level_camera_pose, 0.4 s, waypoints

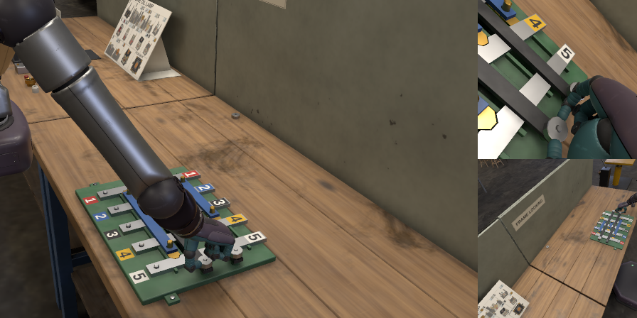R -32 668 849, -1 100 0, 76 1 65, 13, tips 16 26 107, 18 65 108, 7 44 64, -10 41 57, -21 41 52. Base. Camera 702, 2 45 89, 100 -5 0
R492667462499600500576501565013t500500500i500500500m500500500r500500500l500500500 B500500500

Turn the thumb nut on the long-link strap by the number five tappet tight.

R492667463500600500582500557000t504518492i503482490r500501499
